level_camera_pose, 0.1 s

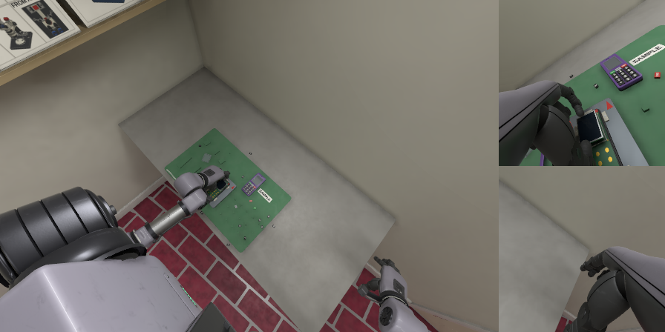R 416 758 -90, 0 100 0, 70 0 71, 96, tips 15 -12 123, 26 105 124, 5 106 125, -16 106 122, -40 102 103. L -134 852 265, 4 100 -3, -62 0 -79, 24, tips 15 -19 109, 23 -72 110, 5 -45 64, -12 -42 57, -28 -39 52. Base. Head 45 68. Camera 889, 0 92 38, 100 0 0
R604689228500600500570500571096t500500500i500500500m500500500r500500500l500500500 L467713316504600497438500421024t500500500i500500500m500500500r500500500l500500500 B500500500 E500500

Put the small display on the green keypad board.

R604690228500600500570500571096 L466714317504600497438500421008t500495499i500504498
